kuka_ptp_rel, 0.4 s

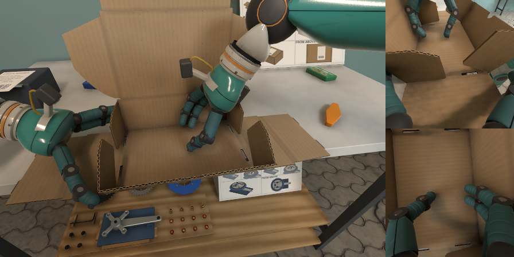R joints 58 42 -57 92 77 -62 51, 478 -48 802, 7 48 -88, 100 0 8, 50, tips 0 -33 145, 12 33 146, -12 34 147. L joints 34 32 -23 75 103 -75 1, 448 83 804, -8 -91 -42, -99 12 -6, 126, tips 0 102 126, 12 -104 128, -12 -102 129. Torso joints 479. Base. Head -8 39. Camera 192 -12 1044, 77 -11 -63, -14 -99 0

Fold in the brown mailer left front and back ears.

R: PTP_REL {A1 -0.06, A2 0.03, A3 0.01, A4 0.04, A5 -0.01, A6 0.03, A7 -0.01}
R: GRIP(45.2)
R: SET_thumb({thumb_x 0.0, thumb_y -1.2, thumb_z 0.0})
L: PTP_REL {A1 -4.64, A2 -0.08, A3 0.53, A4 8.19, A5 -4.25, A6 8.19, A7 4.77}
L: SET_thumb({thumb_x 0.0, thumb_y -10.0, thumb_z 8.3})
L: SET_index({index_x 0.0, index_y -0.1, index_z 0.4})
L: SET_middle({middle_x 0.0, middle_y 11.8, middle_z 6.4})
